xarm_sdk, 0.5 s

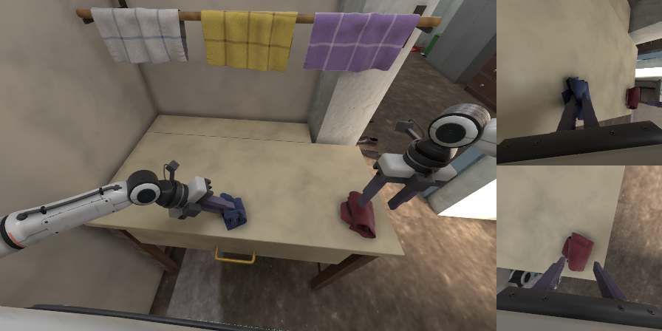R 443 -320 888, 0 1 -100, 0 -100 -1, 71. L 427 99 810, 27 -61 -74, 29 -68 67, 13. Base. Head 6 49. Camera 147 8 1341, 66 7 -75, 10 -100 0
right.set_servo_cartesian([443.4, -320.3, 887.9, -179.6, -0.1, -0.3])
right.set_gripper_position(469)
left.set_servo_cartesian([427.3, 99.4, 810.4, 138.0, -0.2, 23.5])
left.set_gripper_position(88)
base.move(0.0, 0.0, 0.0)
head.move(5.7, 48.7)

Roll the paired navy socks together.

right.set_servo_cartesian([443.5, -320.3, 887.6, -179.7, -0.1, -0.3])
left.set_servo_cartesian([434.2, 85.5, 812.0, 138.9, 0.1, 21.5])
left.set_gripper_position(51)
base.move(0.1, 0.0, 0.0)
